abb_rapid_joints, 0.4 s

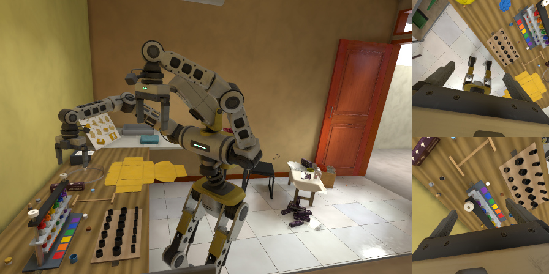R joints -45 140 28 70 131 -78 154, 515 -389 269, 1 0 -100, -54 84 -1, 110. L joints 150 -1 -137 44 -21 111 -149, 439 78 531, 0 0 -100, 0 -100 0, 110. Torso joints 381. Base. Camera 874 654 693, -75 -61 -27, -64 76 7
T_ROB_R: MoveAbsJ [-45.0,139.8,28.5,69.5,131.0,-78.5,154.1], vmax, fine, tool0;
T_ROB_R: g_MoveTo 109.6;
T_ROB_L: MoveAbsJ [150.0,-0.5,-137.2,43.9,-21.0,111.4,-149.0], vmax, fine, tool0;
T_ROB_L: g_MoveTo 110.0;
Set_torso [381.5];
Set_base [0.0,0.0,0.0];

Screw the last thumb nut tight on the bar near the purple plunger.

T_ROB_R: MoveAbsJ [-36.0,135.0,28.0,87.0,126.7,-76.8,150.2], vmax, fine, tool0;
Set_base [-0.2,0.0,0.0];
